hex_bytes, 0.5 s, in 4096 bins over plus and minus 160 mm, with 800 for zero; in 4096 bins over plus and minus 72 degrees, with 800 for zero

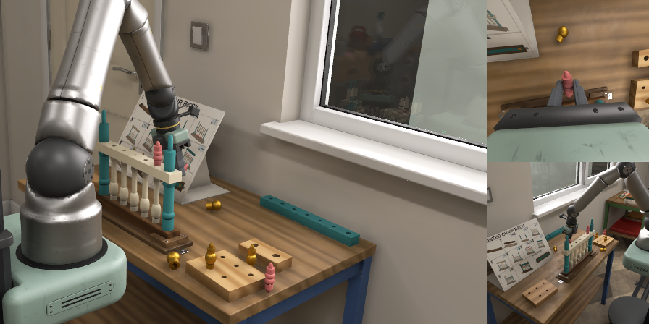R -140 517 1483, 24 97 6, 65 -12 -75, 20. Base. Camera 657, 2 31 95, 100 -7 0

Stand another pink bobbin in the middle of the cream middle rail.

75777942C775AD4948FFF800800800
